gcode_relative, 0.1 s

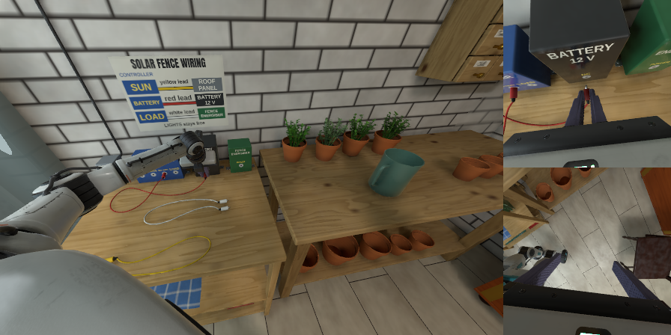R 340 -489 1122, 0 0 -100, 0 -100 0, 128. L 555 527 855, 36 29 -89, 64 -77 0, 13. Base. Head 30 38. Camera 145 43 1354, 69 39 -61, 50 -87 0

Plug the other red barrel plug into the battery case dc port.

T2 G91 G1 X-1.2 Y-0.7 Z0.0 A-0.3 B0.4 C0.0 S0.0
